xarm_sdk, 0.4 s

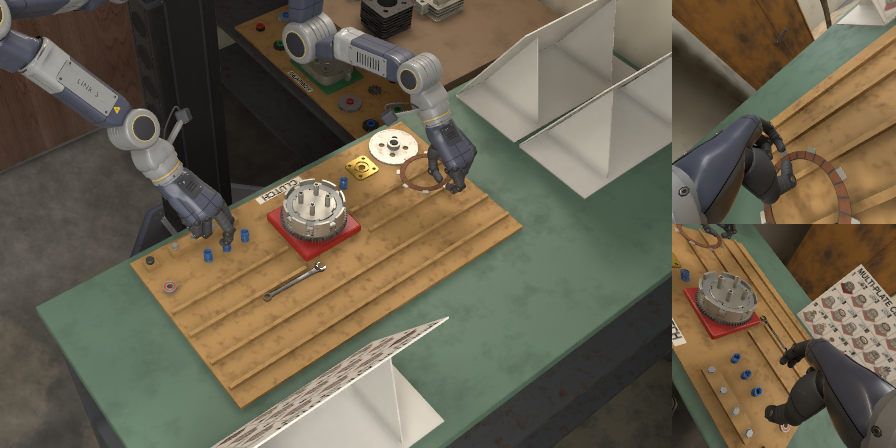R 401 -246 112, -2 0 -100, 90 43 -2, 67, tips 15 5 124, 24 85 126, 6 90 125, -9 40 66, -21 39 59. L 544 226 49, 7 0 -100, -100 0 -7, 6, tips 18 -32 107, 19 -60 108, 7 -45 63, -10 -43 56, -22 -42 51. Base. Camera 1306 -699 1303, -49 42 -76, 61 79 3
right.set_servo_cartesian([400.7, -245.9, 111.6, -178.7, -0.5, 115.5])
right.set_gripper_position(596)
right.move_thumb(15.2, 5.2, 124.4)
right.move_index(23.6, 85.4, 125.6)
right.move_middle(6.0, 89.5, 125.4)
right.move_ring(-9.4, 40.2, 65.8)
right.move_little(-21.3, 39.4, 59.2)
left.set_servo_cartesian([544.3, 225.7, 49.3, -175.8, 0.0, -90.0])
left.set_gripper_position(51)
left.move_thumb(18.4, -31.8, 107.0)
left.move_index(18.8, -59.8, 107.8)
left.move_middle(6.6, -45.3, 62.8)
left.move_ring(-10.0, -43.1, 55.8)
left.move_little(-21.9, -42.0, 51.1)
base.move(0.0, 0.0, 0.0)

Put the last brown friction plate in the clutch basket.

right.set_servo_cartesian([400.7, -246.1, 111.5, -178.8, -0.5, 115.5])
right.set_gripper_position(278)
right.move_thumb(14.7, 23.9, 124.5)
right.move_index(23.6, 66.8, 125.6)
right.move_middle(6.0, 69.8, 125.5)
right.move_ring(-9.5, 39.5, 66.0)
right.move_little(-21.2, 39.4, 59.5)
left.set_servo_cartesian([533.1, 165.0, 108.9, -176.0, 0.0, -90.0])
left.set_gripper_position(0)
left.move_thumb(17.9, -36.9, 103.7)
left.move_index(19.8, -52.5, 104.0)
left.move_middle(6.6, -44.9, 62.7)
left.move_ring(-10.3, -42.5, 56.0)
left.move_little(-21.4, -41.6, 51.2)
